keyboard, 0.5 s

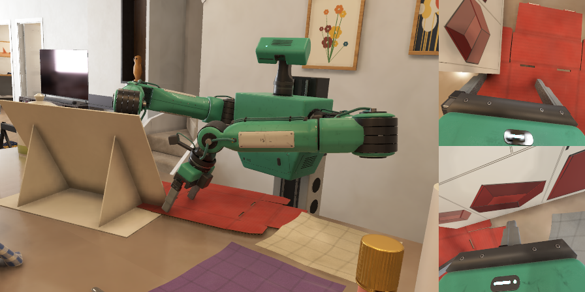R -266 303 1000, -6 98 -18, -88 3 48, 0. L -87 346 934, -39 90 20, 46 1 89, 110. Base. Camera 1286, 1 20 98, 100 -6 0

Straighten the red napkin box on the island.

R> d26 f30 s14 i4 q1
